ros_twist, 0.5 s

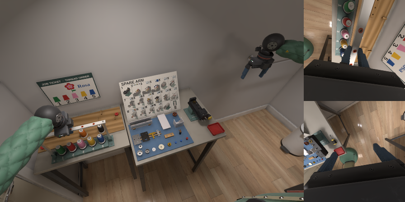R 753 -342 1189, 0 0 -100, 0 -100 0, 110. L 584 731 1075, 31 6 -95, 93 18 32, 21. Base. Camera 125 361 1722, 68 -9 -73, -13 -99 0

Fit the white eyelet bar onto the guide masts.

right_twist: {linear: {x: 0.003, y: 0.004, z: -0.001}, angular: {x: 0.00, y: 0.00, z: 0.00}}
right_gripper: {position: 0.110}
left_twist: {linear: {x: 0.001, y: 0.003, z: 0.016}, angular: {x: 0.01, y: -0.01, z: -0.02}}
left_gripper: {position: 0.000}
cmd_vel: {linear: {x: 0.000, y: 0.000}, angular: {z: 0.000}}
